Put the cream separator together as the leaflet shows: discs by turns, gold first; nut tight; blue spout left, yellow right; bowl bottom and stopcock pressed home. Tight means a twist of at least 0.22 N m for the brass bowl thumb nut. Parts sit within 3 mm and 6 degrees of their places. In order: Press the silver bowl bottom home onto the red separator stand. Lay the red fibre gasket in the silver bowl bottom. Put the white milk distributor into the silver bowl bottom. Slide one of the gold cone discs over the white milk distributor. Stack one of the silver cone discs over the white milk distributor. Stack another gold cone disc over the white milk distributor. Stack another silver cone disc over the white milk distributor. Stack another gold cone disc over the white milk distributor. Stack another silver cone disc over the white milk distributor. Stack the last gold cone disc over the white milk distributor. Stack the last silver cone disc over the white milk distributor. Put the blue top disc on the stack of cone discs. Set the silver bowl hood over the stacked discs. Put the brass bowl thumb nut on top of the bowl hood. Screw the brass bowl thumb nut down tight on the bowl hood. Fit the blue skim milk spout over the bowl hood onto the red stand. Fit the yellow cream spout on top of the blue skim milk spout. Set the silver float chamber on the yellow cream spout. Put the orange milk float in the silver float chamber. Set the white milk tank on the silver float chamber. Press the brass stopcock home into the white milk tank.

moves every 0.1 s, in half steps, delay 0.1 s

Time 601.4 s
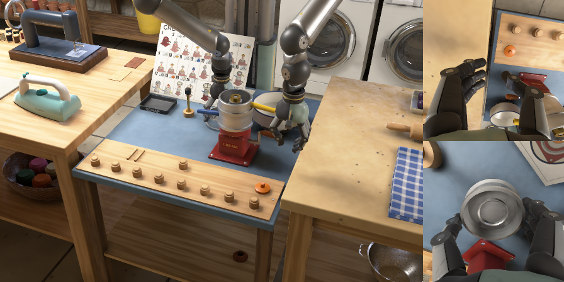C536 R509745639501600500592499539106t500437646i523556647m500560647r477556647e448631636 L555702531500600500405500533027t500523645i523478646m500478646r477478646e595591582

R500496503i500490500m500486501r500489500
R500480503
R499458501t500519501
R500432500m500487501
R500414500
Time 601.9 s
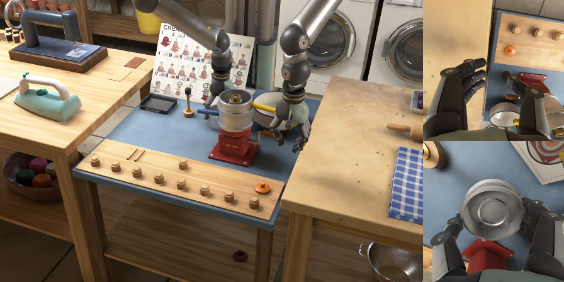C536 R509739639501600500592499539105t500437645i523555647m500560647r477555647e446626635 L555702531500600500405500533027t500523645i523478646m500478646r477478646e595591582

R500402497e488440478
R502398496e492432477
R503396494
R503396489e495428483
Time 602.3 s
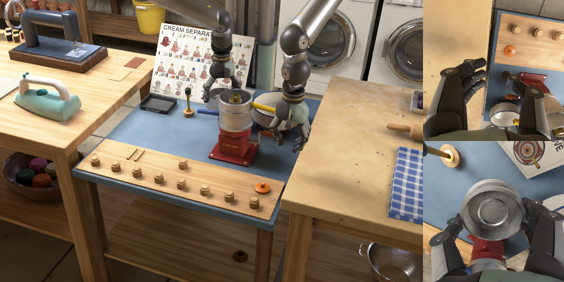C536 R510718638501600500592499539105t500437645i523555647m500560646r477555647e443613630 L555702531500600500405500533027t500523645i523478646m500478646r477478646e595591582

R503398483e504406480
R506398478e506398483
R510406466e509394489
R513414452e510408496
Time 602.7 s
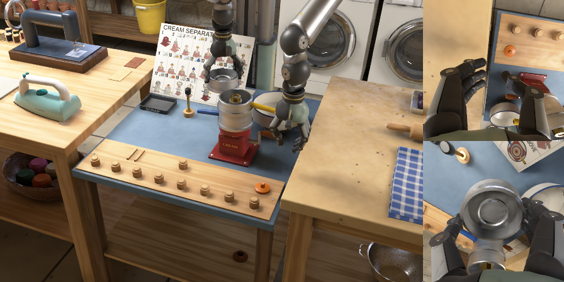C536 R511696634501600500592499540105t500437645i523555647m500560646r477555647e445591627 L555702531500600500405500533027t500523645i523478646m500478646r477478646e595591582

R517430433e510436499
R520450419e517464498
R522468406e526478495
R522488406e537494493
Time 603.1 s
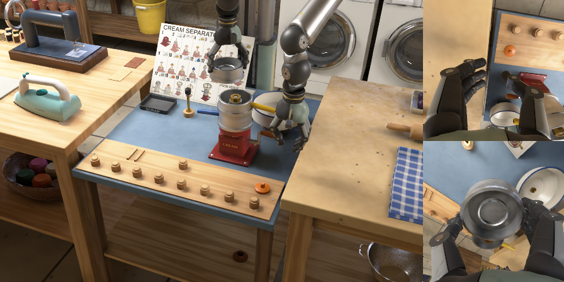C536 R514683620500600500592499540105t500437645i523555647m500560646r477555647e447582627 L555702531500600500405500533027t500523645i523478646m500478646r477478646e595591582

R523496405e544500492
R523502407e553504492
R522508412e558512492
R518510420e557514494
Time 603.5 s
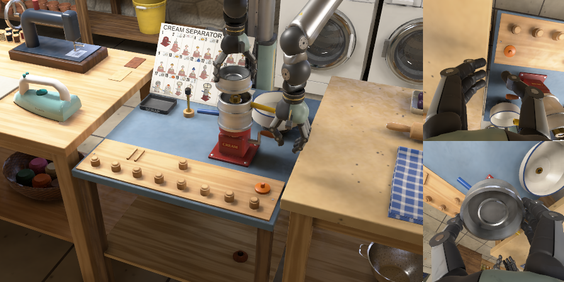C536 R520682596500600501592499540105t500437645i523555647m500560646r477555647e460582625 L555702531500600500405500533027t500523645i523478646m500478646r477478646e595591582

R514508438e548512496
R507506463e531508498
R503502483
hold
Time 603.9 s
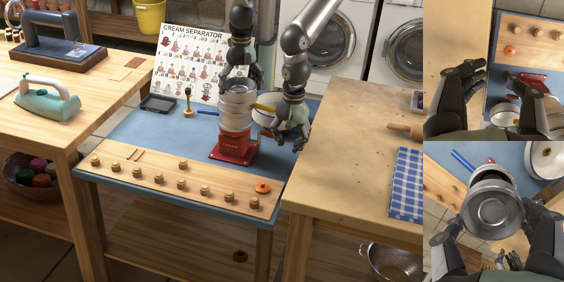C536 R523685584501600501592499540105t500437645i523555647m500560646r477555647e467583624 L555702531500600500405500533027t500523645i523478646m500478646r477478646e595591582

hold
hold
hold
hold
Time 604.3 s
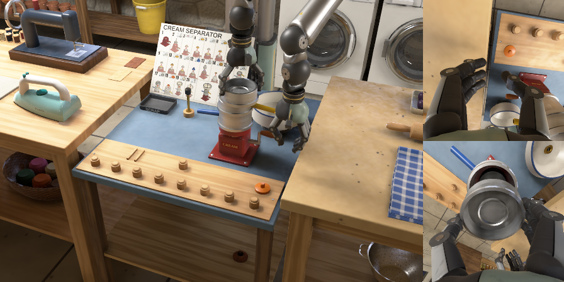C536 R523685584501600500592499540105t500437645i523555647m500560646r477555647e467584624 L555702531500600500405500533027t500523645i523478646m500478646r477478646e595591582

hold
hold
R497498506
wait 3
R495498515
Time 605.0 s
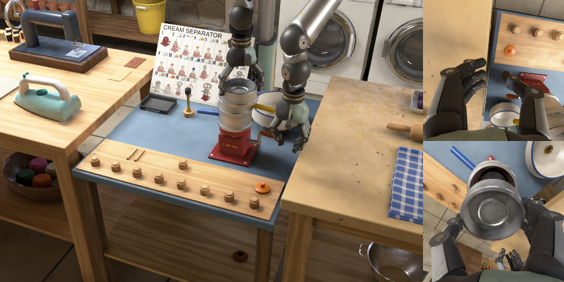C536 R523685584501600500592499540105t500437645i523555647m500560646r477555647e467584624 L555702531500600500405500533027t500523645i523478646m500478646r477478646e595591582

R490500531
R486506538
R486510538
R491514525
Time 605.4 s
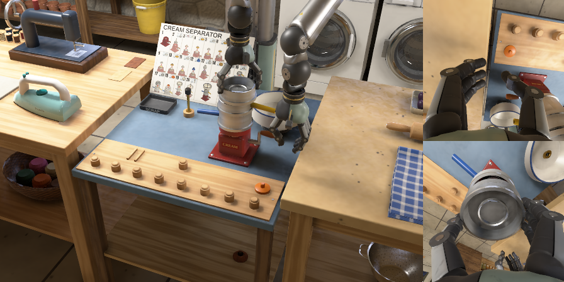C536 R521686590501600500592499540105t500437645i523555647m500560646r477555647e462584624 L555702531500600500405500533027t500523645i523478646m500478646r477478646e595591582

R497516511
R498510504
R500502503
hold
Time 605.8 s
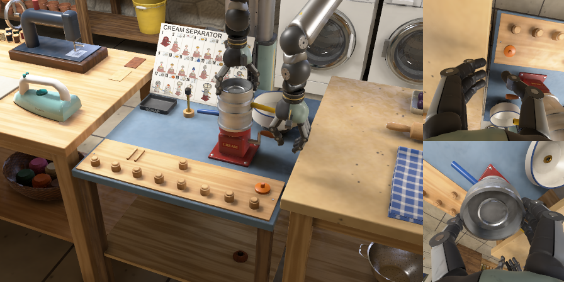C536 R520689591501600500592499540105t500437645i523555647m500560646r477555647e461586624 L555702531500600500405500533027t500523645i523478646m500478646r477478646e595591582

hold
R496498504
hold
R497498503
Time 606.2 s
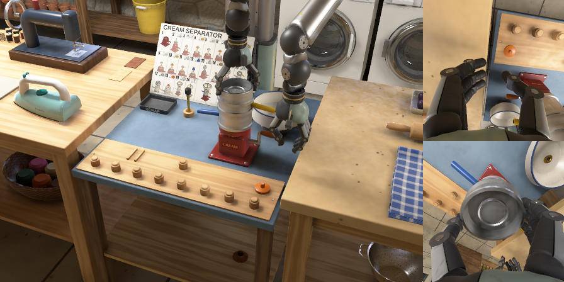C536 R520689592501600500592499540105t500437645i523555647m500560646r477555647e461586624 L555702531500600500405500533027t500523645i523478646m500478646r477478646e595591582

hold
hold
R498498504t500510502i500496501m500494501r500495501 L496506504500492500500
R498500504t500501500i500500501m500500501r500500501 L491514505500484500500
Rt500499500i500501500m500501500r500501500 L486524508501476499500
